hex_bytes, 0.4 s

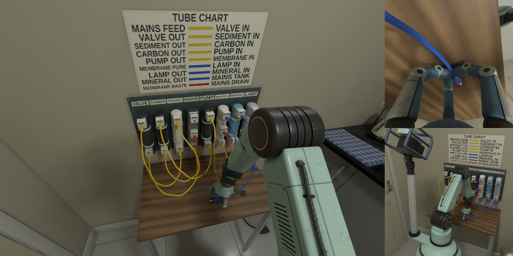R 138 738 391, -11 99 2, -75 -7 -66, 1, tips 0 -2 132, 11 9 132, -8 4 131. Base. Head -8 36. Camera 1547, 0 59 81, 100 0 0

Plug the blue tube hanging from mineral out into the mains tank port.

91F8C963680A7F684EF97800800800800800800800800800800800800800800
